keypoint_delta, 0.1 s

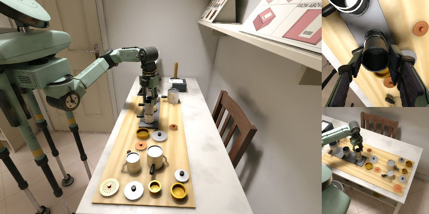R -52 424 761, 0 100 0, 88 0 -47, 46. Base. Camera 584, 1 52 86, 100 -3 0

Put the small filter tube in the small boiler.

R500505500509500495491500505 B500500500
